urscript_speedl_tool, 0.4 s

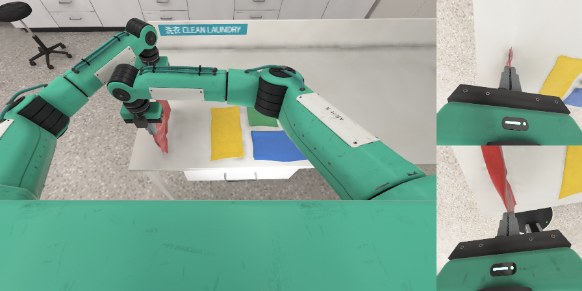R -228 529 360, 1 100 0, 100 -1 2, 2. L -238 530 579, -1 100 -1, 100 1 2, 2. Base. Head 0 60. Camera 1492, 0 87 49, 100 0 0

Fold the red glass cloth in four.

speedl(in_tool([-0.002, 0.000, -0.001, 0.00, 0.00, 0.00]), a=5) # right
rq_move(253) # right
speedl(in_tool([-0.002, 0.000, -0.001, 0.00, 0.00, 0.00]), a=5) # left
rq_move(254) # left
set_base([0.000, 0.000, 0.000])
set_head([0.00, 0.00])
